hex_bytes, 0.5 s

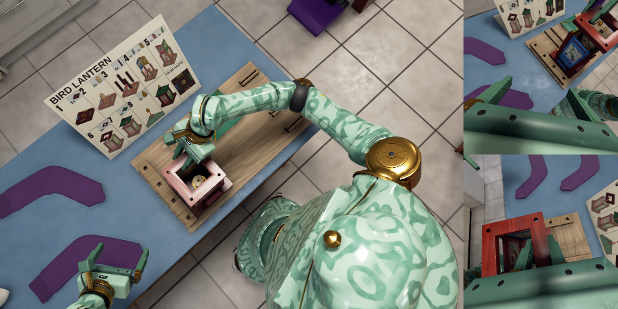R -141 853 174, -43 81 -39, -67 0 74, 28. L -283 840 -67, 8 78 62, 99 -1 -12, 110. Base. Camera 1938, 0 98 22, 100 0 0

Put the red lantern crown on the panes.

77C8028DB800800800FFC800800800800800800000800800800
